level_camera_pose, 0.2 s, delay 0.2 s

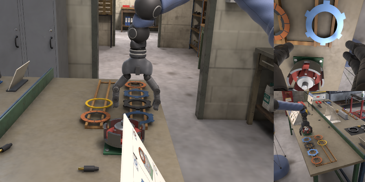R 11 392 1033, 0 100 -1, 100 0 3, 126, tips 0 -75 177, 15 73 178, -15 73 178. Base. Camera 489, 1 32 95, 100 -4 0
R503598508500600499600500503126t500500500i500500500m500500500 B500500500

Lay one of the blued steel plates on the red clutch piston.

R506606521500600500600500503126m500500499
